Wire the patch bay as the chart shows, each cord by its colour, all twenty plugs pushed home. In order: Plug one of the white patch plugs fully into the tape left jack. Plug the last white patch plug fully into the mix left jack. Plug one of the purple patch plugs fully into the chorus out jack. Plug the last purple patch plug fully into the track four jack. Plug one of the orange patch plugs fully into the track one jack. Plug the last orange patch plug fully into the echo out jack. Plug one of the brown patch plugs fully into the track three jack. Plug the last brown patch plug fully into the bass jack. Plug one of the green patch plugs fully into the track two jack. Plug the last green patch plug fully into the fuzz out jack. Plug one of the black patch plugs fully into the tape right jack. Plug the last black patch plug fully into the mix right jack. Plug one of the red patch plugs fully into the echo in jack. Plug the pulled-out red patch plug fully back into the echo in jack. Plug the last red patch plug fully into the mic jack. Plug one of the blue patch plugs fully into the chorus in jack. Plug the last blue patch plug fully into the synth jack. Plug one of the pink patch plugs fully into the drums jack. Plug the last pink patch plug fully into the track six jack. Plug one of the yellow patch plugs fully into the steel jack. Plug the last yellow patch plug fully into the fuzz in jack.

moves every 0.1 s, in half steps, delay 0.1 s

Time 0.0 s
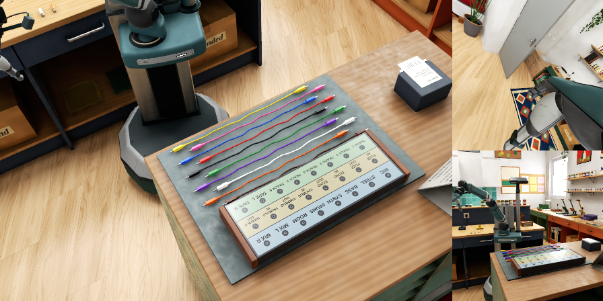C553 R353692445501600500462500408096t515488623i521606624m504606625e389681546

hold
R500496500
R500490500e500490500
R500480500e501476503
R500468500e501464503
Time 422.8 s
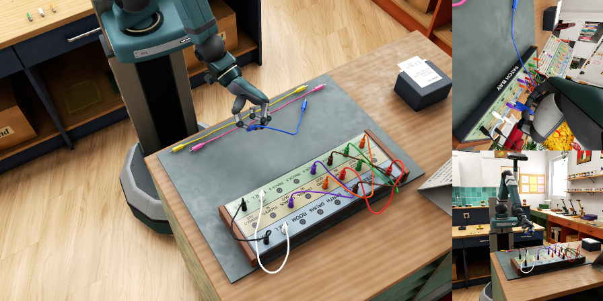C553 R504734436498554416599509504001t518534606i520556608m506545563e447623509

R606522413495506469500
R600526407497504480500
R595534403498502489500
R589546406499502492500
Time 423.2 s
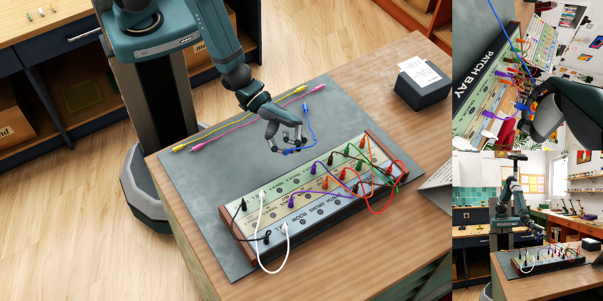C553 R527739414504552415600492499001t518534606i520556608m506545563e460637496

R564560420497502493500
R537570441498502496500
R517566463498502499500
R506554477500502500500
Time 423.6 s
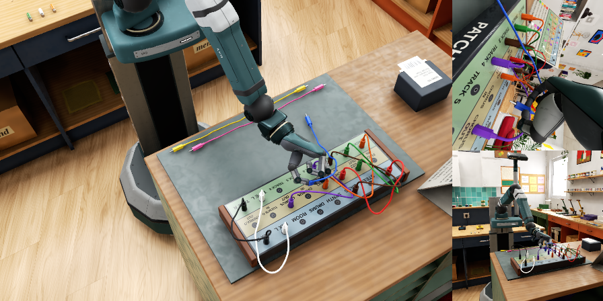C553 R534750403504551414599489498001t518534606i520556608m506545563e467653487

R501534488t501511494i501489494
hold
hold
hold
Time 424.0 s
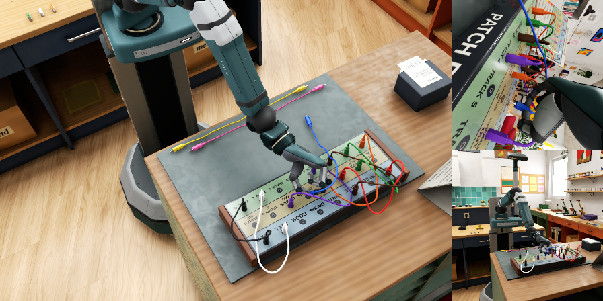C553 R534754402503552414599489497001t518534606i521556608m506545563e468657485

hold
hold
hold
hold
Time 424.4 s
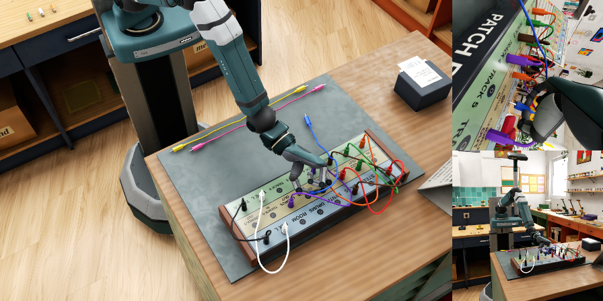C553 R534755402503552414599489497001t518534606i522556608m506545563e468657485

hold
hold
hold
R503510500499498502500
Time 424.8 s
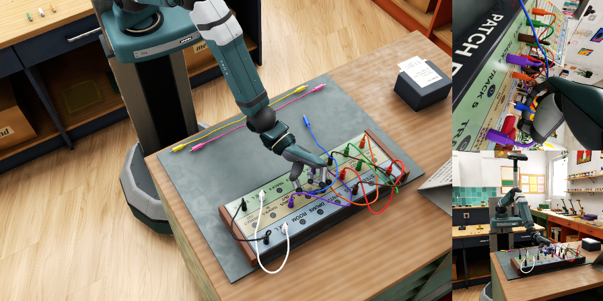C553 R534755402503552414599489497001t518534606i522556608m506545563e468657485

R507520497
R504520498
R502514501
R499510502
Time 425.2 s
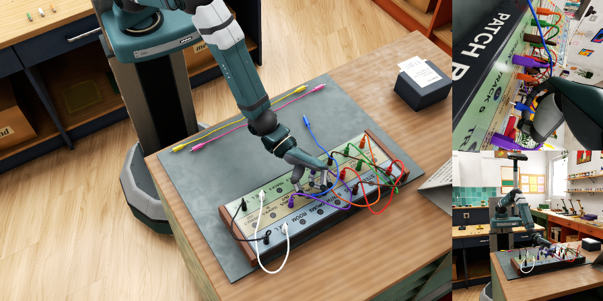C553 R535758401503551414599489497001t518534606i521556608m506545563e469659484

R499510502
R499508502
hold
hold
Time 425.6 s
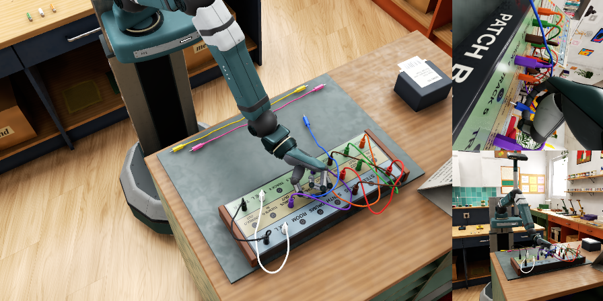C553 R535758401503552414599489497001t517534606i521556608m506545563e470660484

R497504505506500502500
R494506508513502502500
R493504510516504502500
R492504511516504502500
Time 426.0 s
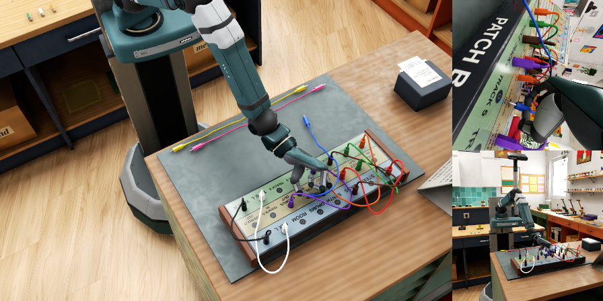C553 R534758402501559420599489493001t517534606i521556608m506545563e469658485

R492504514517506500500
R493506517517506500500
R492508519517506500500
R493510520517506500500
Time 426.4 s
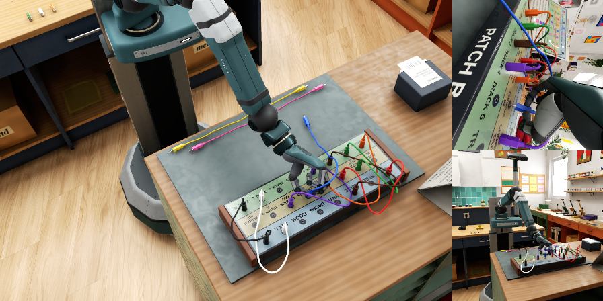C553 R533759405499569427599489487001t515534607i521556608m506545563e468655486

R497514518
R497516515
R499516509
R498516503
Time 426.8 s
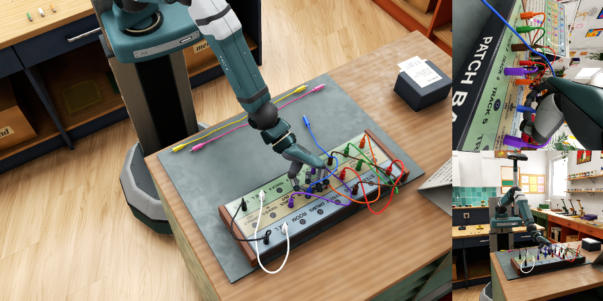C553 R533759406498571429598489486001t514535606i521556608m506545563e468655486

hold
hold
R499510504
hold
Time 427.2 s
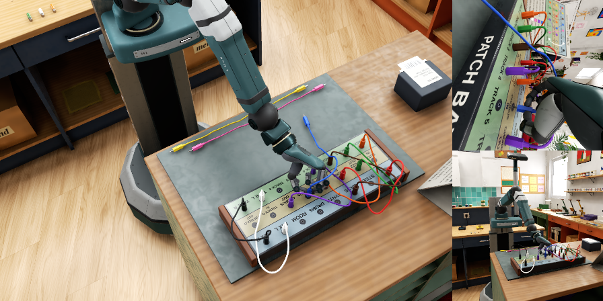C553 R533760406498571430598489486001t514535606i521556608m506545563e468655486

hold
R496510509
R495510514500498503500
R494510513
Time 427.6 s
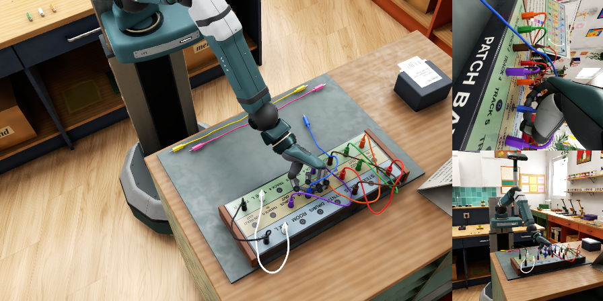C553 R533760406498571430598489486001t514535606i521556608m506545563e468655486

R493510507
R497506498
R498506499
R500506500
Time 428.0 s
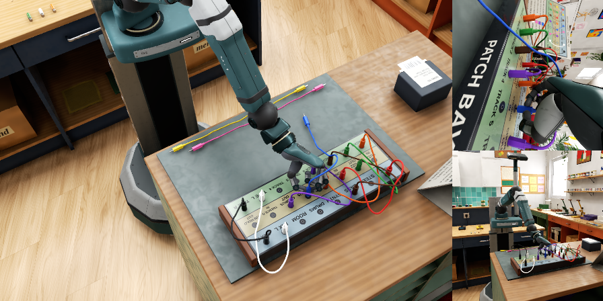C553 R533761407498571430598489486001t515535606i521556608m506545563e468655486

R500506503
R499506504
R497506505
R496506502
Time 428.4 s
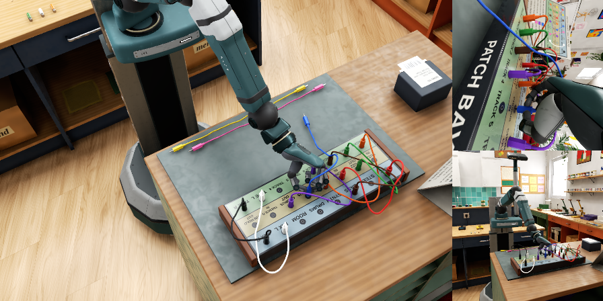C553 R533761407498571430598489486001t515535606i521556608m506545563e468655486

hold
hold
R497502500t503510495i499490494m500500501
R497498500t503505497i499495496m500499505
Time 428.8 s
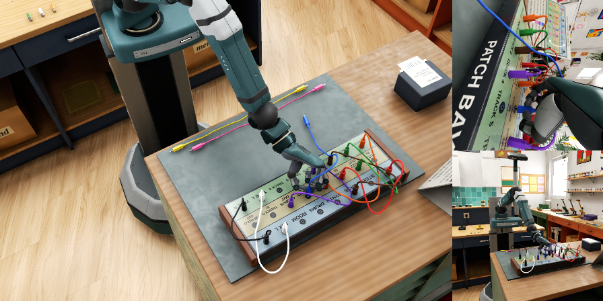C553 R533761407498572430599490486001t515534606i519556608m506545563e468655486

R497496500t503498501i499503499m500499509
R498492499t503496501i499506499m500501507
R500484493501496513500i499507500m500500507
R502476487502492521500t501498499i498506500
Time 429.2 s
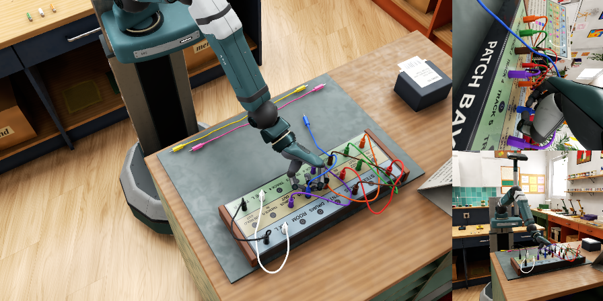C553 R533759407496572430599493488007t518531607i519561607m506545572e467654487

R503478490501492516500t500500499i498504500
R502484497i499501500
R500492500i500499500
R500496500500500500500
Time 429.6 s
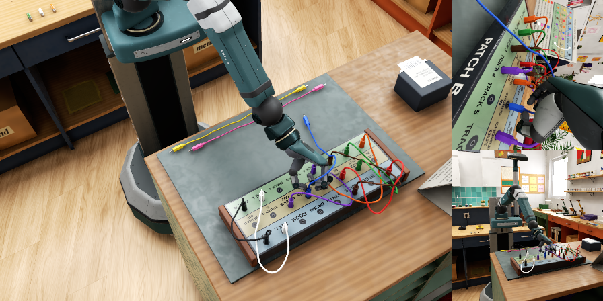C553 R533756406494572430600500491008t518531606i518564608m507544574e467652487

R498500499
Ri500499500
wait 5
Rt500504500i501495500
R499500502
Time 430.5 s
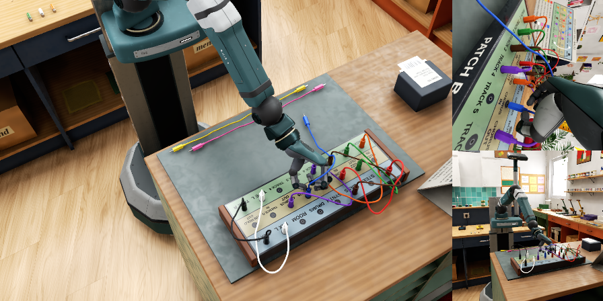C553 R533756406493571430600500491006t518532606i518562608m507544574e467652487

R499502502t500504500i501495500
Ri500495500
R500504500t500502500i500495500
R500504500t500497500i500495500
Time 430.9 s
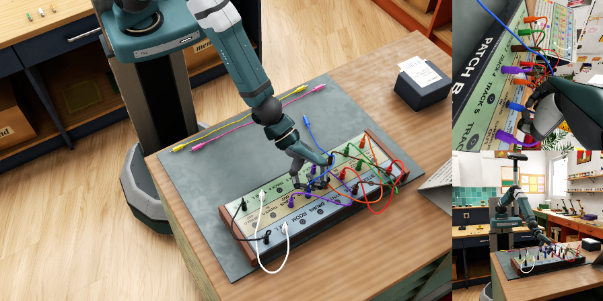C553 R533756406494571430600500491000t518535606i519556608m507544574e467652487

R500506500t500498500i500499500
Rt501508496i502491495m500500498
Rt503518491i504485489m500500497
Rt504523486i505479484m500500497
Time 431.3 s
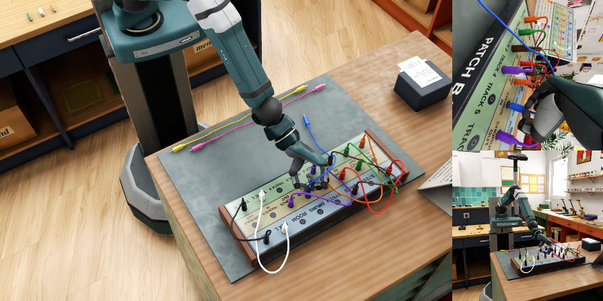C553 R533756406494571430600500491000t517535606i519554608m507544573e467652487

Rt504523485i505479483m500500497
Rm500500497
Rt504523485i505478482m500500497
Rm500500497
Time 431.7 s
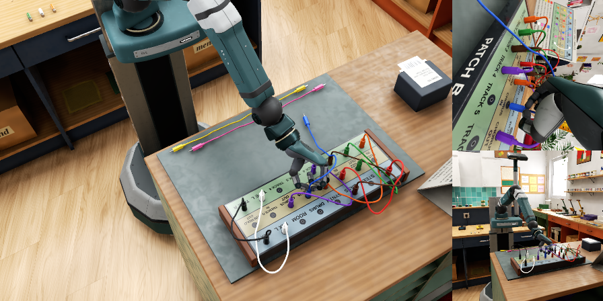C553 R533756406494571430600500491000t517537606i519555609m507544569e467652487

hold
R497506500t504523485i505476481m500500497
R496508502
R498510503i506476481m500500497
R496516502
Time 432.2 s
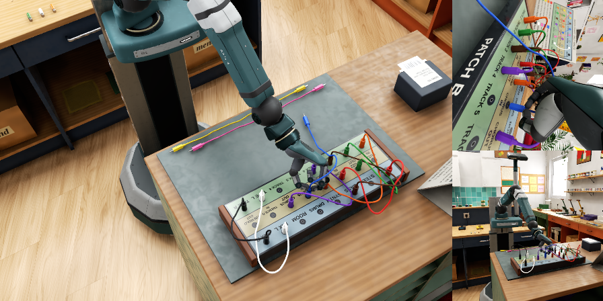C553 R533756406494571430600500491000t517537606i519555610m507544565e467652487

R494518501
R496522499i506475479m500501498
R494524498
R493524500
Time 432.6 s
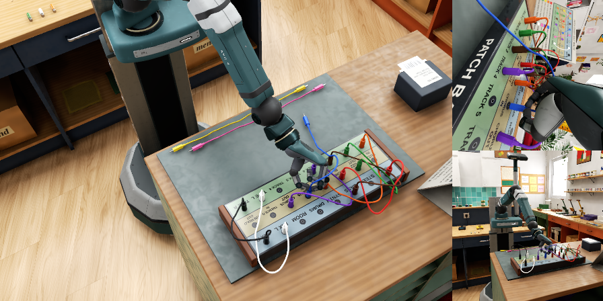C553 R533757406494571430600499491000t516538605i518556610m507545563e467653487

R493526500
R493526500
hold
R494516501
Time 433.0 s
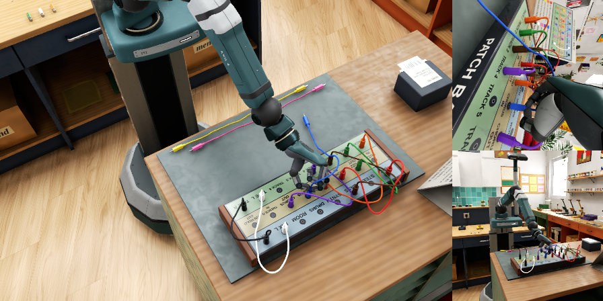C553 R533757406495571430600499491000t516539604i518556611m507545562e467653487

R496506502
R496504502
hold
hold
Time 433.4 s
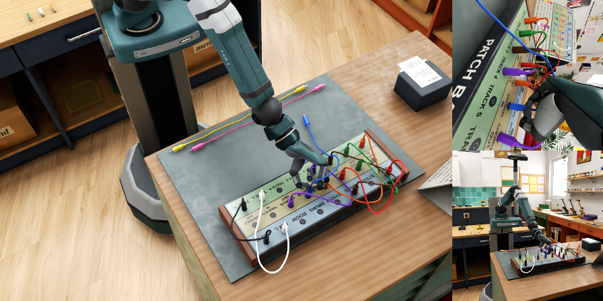C553 R533757407494571430600499491000t517539605i518556611m507545562e467652487

hold
R493504500
R491506499
R491510499
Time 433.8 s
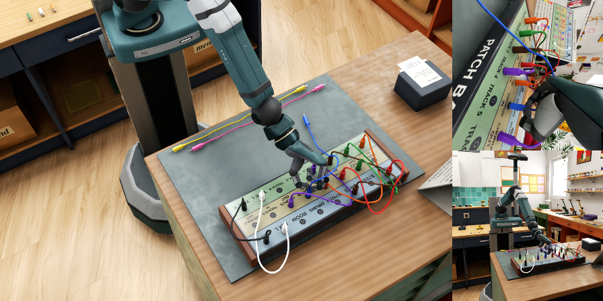C553 R533757407494571430600499491000t517539605i518556611m507545562e467652487

R493514500
R493518500
R494522498
R494522498
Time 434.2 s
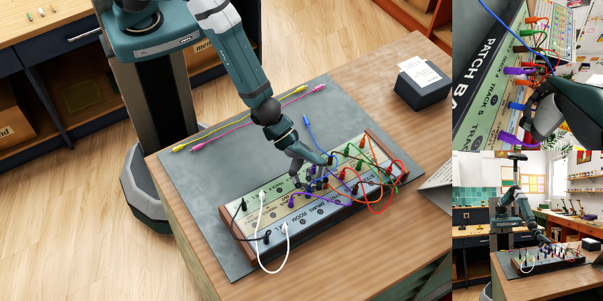C553 R533757406494571430600499491000t517539605i518556611m507545562e467653487

R493524500502500504500
hold
R493518500
R491520499
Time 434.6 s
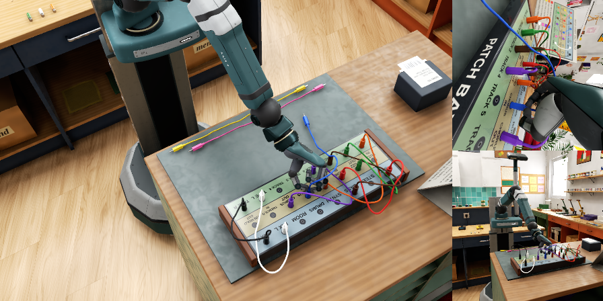C553 R532758406494571430600499491000t517539605i518556611m507545562e467653487

R488522499
R490522497
R493522495502500504500
R495522497
R496522499
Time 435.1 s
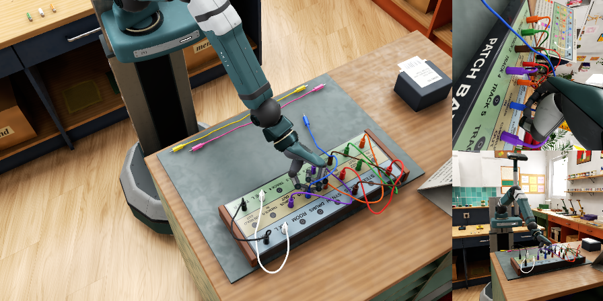C553 R532758406494571430600499490000t517539605i518556611m507545562e467653487

R494522501
R493520503
R493508503
R494498501
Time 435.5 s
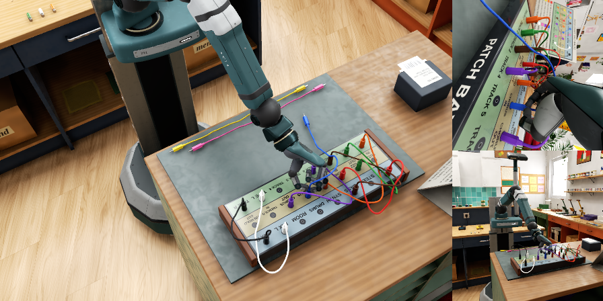C553 R532758407494572430600499490000t517539605i518556611m507545562e467653487

R496496499
R496496499
hold
hold
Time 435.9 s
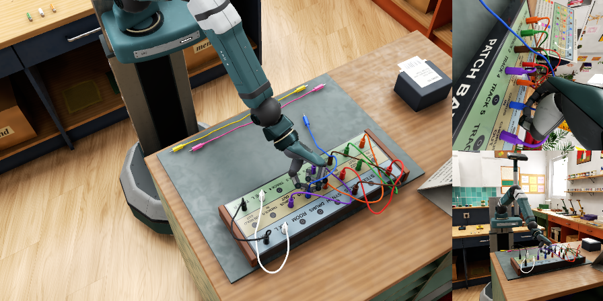C553 R532758407494572431600500491000t519540605i518556611m507545562e467652487

Ri506475480m500500501
Rt501513492i504482486m500499503
Rt499498500i501499494m500498507
Rt498486502i499512497m499500508
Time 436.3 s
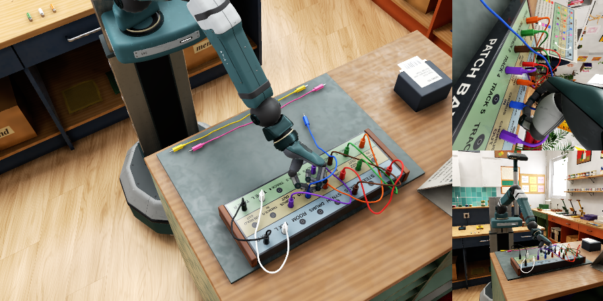C553 R532758406493572431600500491000t519539605i518557610m507543567e467652487

R499498502t498484503i499514497m499500510
Rt498486502i498514498
Rt499494500i499509498m500500505
Rt500499499i500504499
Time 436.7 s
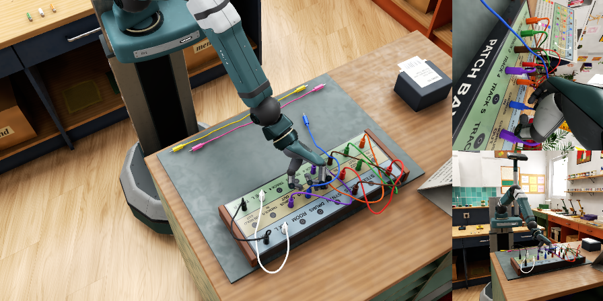C553 R532757407493572431600500491019t517524607i517572606m506544575e467652487

Ri500498501
R500500500500500500500
Ri500497501
R500498500
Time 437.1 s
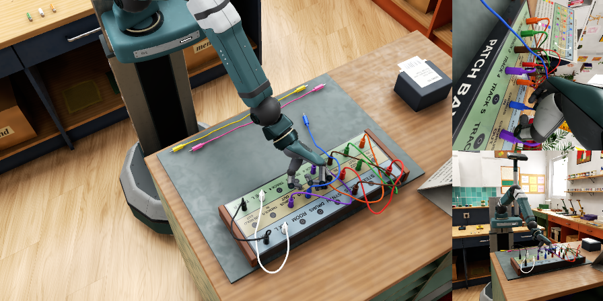C553 R532757407493572431600500491017t517525606i517570607m506544576e467652487

R499492504i500499500m501500500
R501480513500498500500
R502468521m500500499
R502448526500496500500
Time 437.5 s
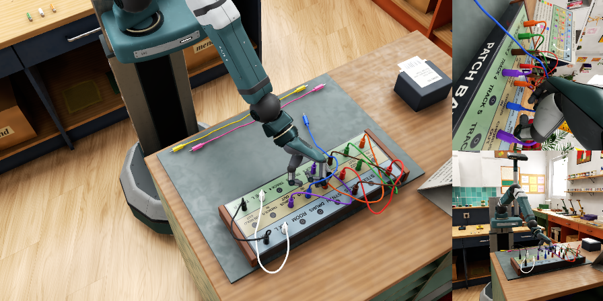C553 R532752410494572430600500492016t517525606i517569608m507544575e466648490

R498436530
R480446539
R460466550502500501500
R441474566503500500500
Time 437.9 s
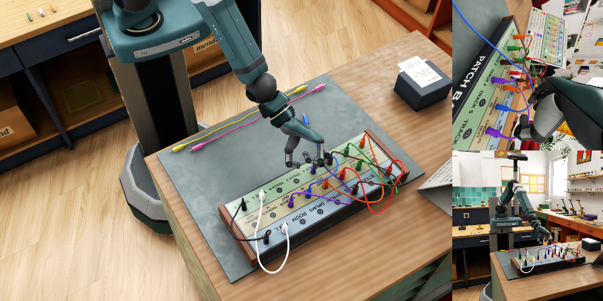C553 R528743418495572430600500493017t517525606i517569608m506544575e461638497

R428472581
R417466593503502500500
R420466600508502499500
R455474608521506495500
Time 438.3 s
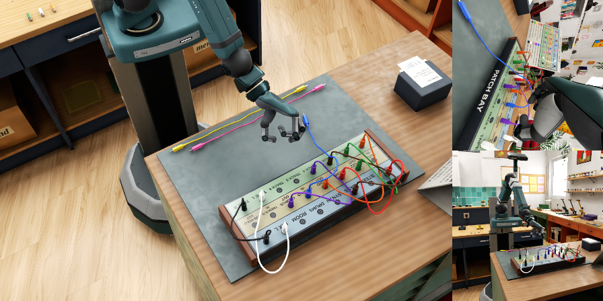C553 R513736437496573432600499493017t517525606i517569608m506544575e450624509

R502484614534508490500
R551496605545512488500
R585508594550516489500
R603520587550518491500
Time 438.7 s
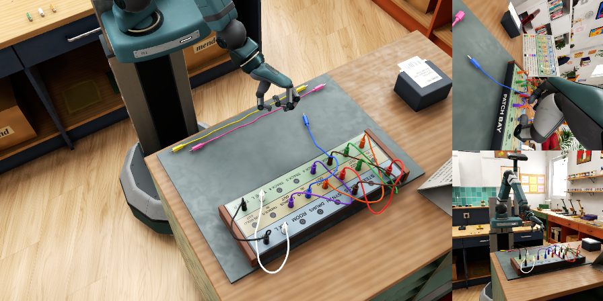C553 R523736462498592460598494482017t517525606i517569608m506544575e448620518

R605536584549520493500
R591564572542522496500
R572592558533520499500
R542604534522512501500
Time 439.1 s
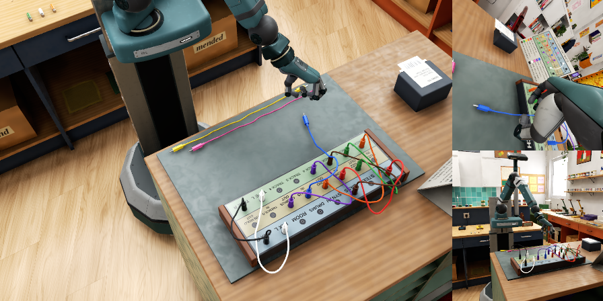C553 R539751475496599487594500467017t517525606i517569608m506544575e462628516

R518598515510506500500
R504580505504504498500
R500558503
R500530503
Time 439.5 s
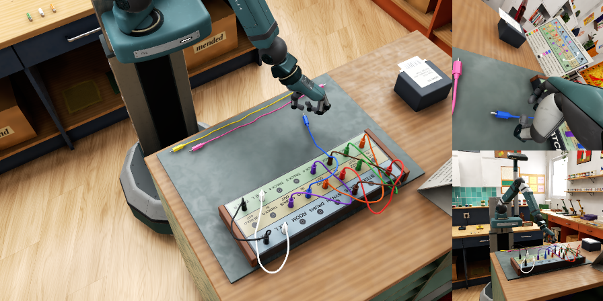C553 R540765476496599490594500465017t517525606i517569608m506544575e472638511

hold
R500500500
R500500500
R499504502
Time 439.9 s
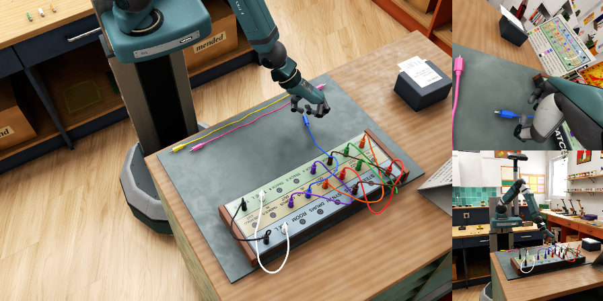C553 R540766477496599490594500465017t517525606i517569608m506544575e473639511

R497524510
R496544517
R496550512
R498544503500500500500
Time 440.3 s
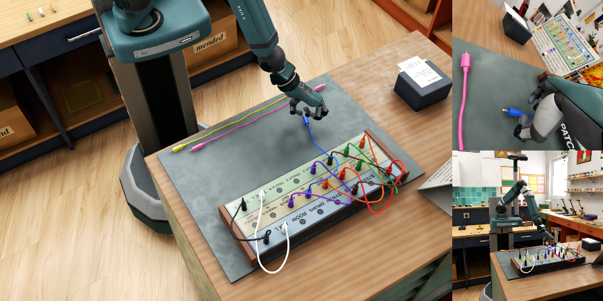C553 R539774479496599490594500465017t517525606i517569608m506544575e477643510

R498534499
R498524499
R500514500
R500508500
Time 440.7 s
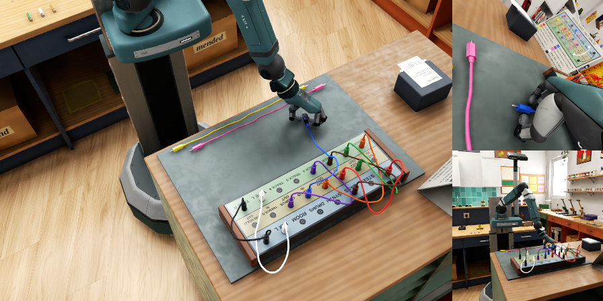C553 R539779479496599490594500465017t517525606i517569608m506544575e479647508

hold
hold
Rt500505500i500496500
hold
Ri500496500
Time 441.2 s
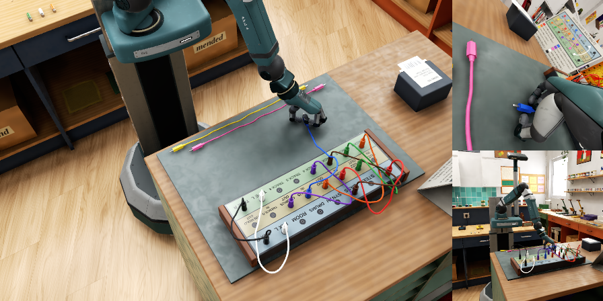C553 R539779479496599490594500465011t517529606i517566607m506544575e479647508

Ri500496501
Rt500501500i500496501
Rt500497501i501496501
Rt500496500i501495500
Ri501495500
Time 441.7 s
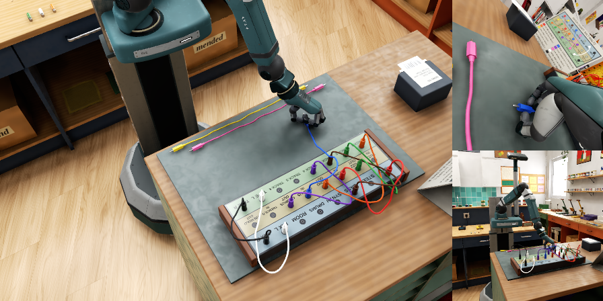C553 R539779479496599490594500465009t517529607i518561608m506544575e479647508

Ri500495500
Ri500496500
Ri500496500
R500502500i501496500
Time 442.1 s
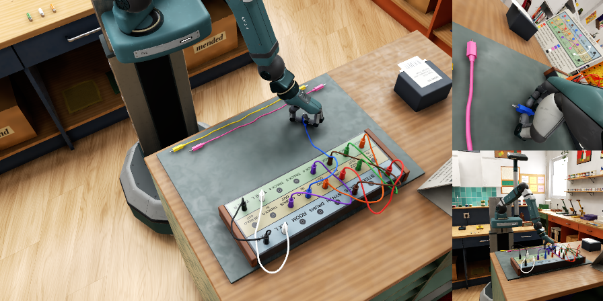C553 R539779479496599490594500465008t517526606i519556607m506543575e479647508

Ri501496500
Rt500502500i500499500
Rt500506498i500497498m500500497
Rt501510497i501494496
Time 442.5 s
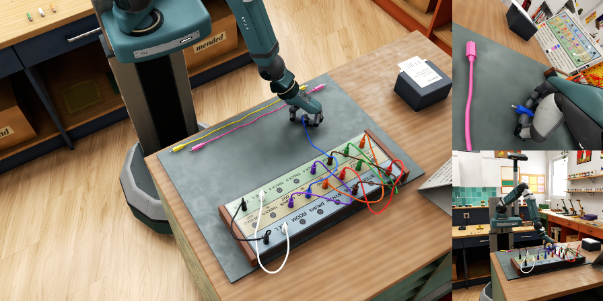C553 R539779479496599490594500465006t517528606i519554607m506544574e479647508

Rt501510496i502492495m500500497
Rt501510496i502489494m500500497
Rt500508496m500500497
Ri499489494m500500497
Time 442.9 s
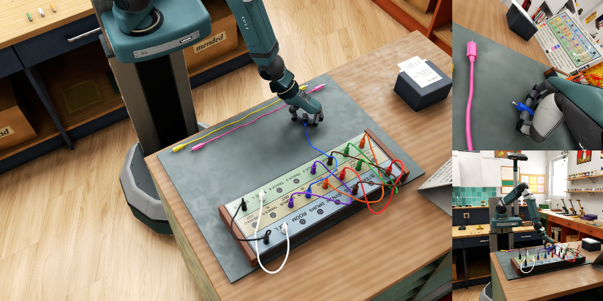C553 R539779479496599490594500465002t518532606i521555608m506544570e479647509

R498502499t500506496m500500497
R500496497
R500486500t500504497m500500497
R500474500
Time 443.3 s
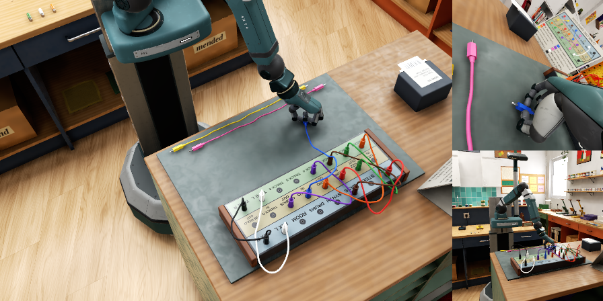C553 R539778479496599490594500465001t518533607i523555608m506544567e479646509

R500474500t500505496i498488492m500500497
hold
hold
R501500498m500501499
